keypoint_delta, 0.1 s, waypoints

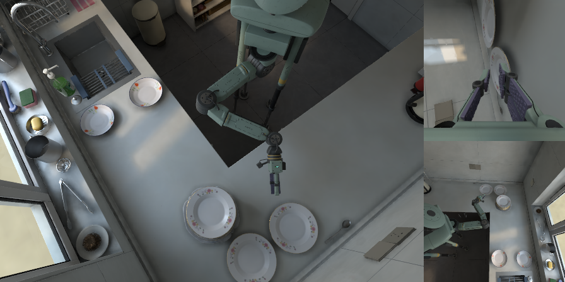R 250 1150 140, 4 35 -94, 2 94 35, 19. Base. Camera 2053, -4 95 32, 100 5 0

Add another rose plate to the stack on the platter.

R518523503518488498515489494 B500500500
